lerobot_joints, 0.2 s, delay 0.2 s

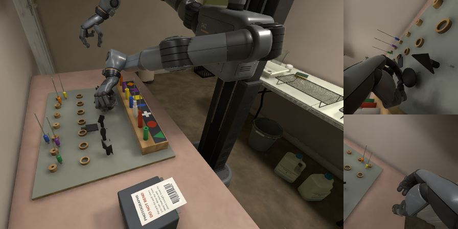R joints 82 104 -83 103 -91 50 -151, 559 -368 1026, 0 0 -100, 99 -11 0, 35, tips 17 21 124, 26 73 125, 6 72 125, -13 40 67. L joints 86 7 -98 73 63 -107 114, 557 -28 855, -15 42 -90, -80 -58 -13, 1, tips 17 -32 107, 25 -56 109, 6 -44 69, -13 -41 61. Torso joints 628. Base. Camera 621 606 1315, -40 -69 -60, -90 43 10
{"right_j1.pos": 81.6, "right_j2.pos": 103.8, "right_j3.pos": -83.5, "right_j4.pos": 103.5, "right_j5.pos": -91.3, "right_j6.pos": 49.9, "right_j7.pos": -151.2, "right_grip.pos": 36, "right_thumb_x.pos": 16.7, "right_thumb_y.pos": 21.4, "right_thumb_z.pos": 123.8, "right_index_x.pos": 25.9, "right_index_y.pos": 72.7, "right_index_z.pos": 124.6, "right_middle_x.pos": 5.6, "right_middle_y.pos": 72.3, "right_middle_z.pos": 125.1, "right_ring_x.pos": -13.1, "right_ring_y.pos": 40.0, "right_ring_z.pos": 66.9, "left_j1.pos": 86.0, "left_j2.pos": 7.4, "left_j3.pos": -98.4, "left_j4.pos": 73.2, "left_j5.pos": 62.9, "left_j6.pos": -107.1, "left_j7.pos": 114.0, "left_grip.pos": 1, "left_thumb_x.pos": 17.4, "left_thumb_y.pos": -32.5, "left_thumb_z.pos": 107.0, "left_index_x.pos": 24.7, "left_index_y.pos": -55.7, "left_index_z.pos": 109.3, "left_middle_x.pos": 5.6, "left_middle_y.pos": -43.5, "left_middle_z.pos": 69.1, "left_ring_x.pos": -13.3, "left_ring_y.pos": -41.2, "left_ring_z.pos": 61.3, "t1.pos": 628.4, "forward.pos": 0.0, "left.pos": 0.0, "turn_left.pos": 0.0}

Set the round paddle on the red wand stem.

{"right_j1.pos": 81.5, "right_j2.pos": 103.9, "right_j3.pos": -83.6, "right_j4.pos": 103.6, "right_j5.pos": -91.4, "right_j6.pos": 49.8, "right_j7.pos": -151.0, "right_grip.pos": 36, "right_thumb_x.pos": 16.8, "right_thumb_y.pos": 21.4, "right_thumb_z.pos": 123.9, "right_index_x.pos": 25.6, "right_index_y.pos": 72.8, "right_index_z.pos": 124.6, "right_middle_x.pos": 5.6, "right_middle_y.pos": 72.4, "right_middle_z.pos": 125.1, "right_ring_x.pos": -13.2, "right_ring_y.pos": 40.0, "right_ring_z.pos": 66.4, "left_j1.pos": 89.4, "left_j2.pos": 9.5, "left_j3.pos": -99.1, "left_j4.pos": 76.9, "left_j5.pos": 65.8, "left_j6.pos": -106.2, "left_j7.pos": 114.7, "left_grip.pos": 0, "left_thumb_x.pos": 17.4, "left_thumb_y.pos": -34.5, "left_thumb_z.pos": 107.0, "left_index_x.pos": 24.7, "left_index_y.pos": -53.4, "left_index_z.pos": 108.3, "left_middle_x.pos": 5.6, "left_middle_y.pos": -43.5, "left_middle_z.pos": 69.7, "left_ring_x.pos": -13.2, "left_ring_y.pos": -41.3, "left_ring_z.pos": 61.3, "t1.pos": 629.7, "forward.pos": 0.0, "left.pos": 0.0, "turn_left.pos": 0.0}
